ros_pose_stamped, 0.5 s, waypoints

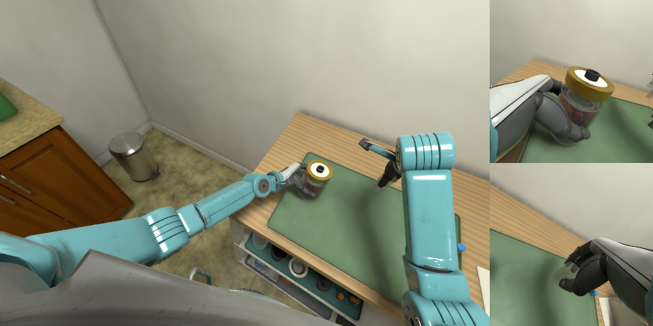R 491 -277 184, 0 -1 -100, 76 -65 0, 26, tips 15 27 124, 25 68 125, 6 67 125. L 516 -112 61, 1 -87 -50, -100 -1 0, 73, tips 15 -3 125, 21 -90 126, 4 -92 125. Base. Camera 109 19 642, 59 15 -79, 25 -97 0
right_pose: {position: {x: 0.4914, y: -0.2774, z: 0.1838}, orientation: {x: 0.909, y: 0.416, z: -0.003, w: 0.002}}
right_gripper: {position: 0.0255}
right_thumb: {thumb_x: 0.0154, thumb_y: 0.0271, thumb_z: 0.1239}
right_index: {index_x: 0.0250, index_y: 0.0683, index_z: 0.1252}
right_middle: {middle_x: 0.0055, middle_y: 0.0669, middle_z: 0.1248}
left_pose: {position: {x: 0.5160, y: -0.1117, z: 0.0613}, orientation: {x: 0.615, y: -0.610, z: 0.355, w: 0.353}}
left_gripper: {position: 0.0727}
left_thumb: {thumb_x: 0.0153, thumb_y: -0.0034, thumb_z: 0.1245}
left_index: {index_x: 0.0208, index_y: -0.0905, index_z: 0.1256}
left_middle: {middle_x: 0.0042, middle_y: -0.0919, middle_z: 0.1251}
base: {forward: 0.0000, left: 0.0000, turn_left: 0.000}

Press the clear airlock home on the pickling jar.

right_pose: {position: {x: 0.5119, y: -0.1450, z: 0.2365}, orientation: {x: 0.842, y: 0.539, z: -0.002, w: -0.001}}
right_gripper: {position: 0.0108}
right_thumb: {thumb_x: 0.0194, thumb_y: 0.0617, thumb_z: 0.1088}
right_index: {index_x: 0.0216, index_y: 0.0477, index_z: 0.1182}
right_middle: {middle_x: 0.0053, middle_y: 0.0492, middle_z: 0.1170}
left_pose: {position: {x: 0.5160, y: -0.1116, z: 0.0616}, orientation: {x: 0.614, y: -0.610, z: 0.355, w: 0.353}}
left_gripper: {position: 0.0578}
left_thumb: {thumb_x: 0.0163, thumb_y: -0.0262, thumb_z: 0.1235}
left_index: {index_x: 0.0207, index_y: -0.0765, index_z: 0.1256}
left_middle: {middle_x: 0.0046, middle_y: -0.0855, middle_z: 0.1250}
base: {forward: -0.0002, left: 0.0001, turn_left: 0.000}
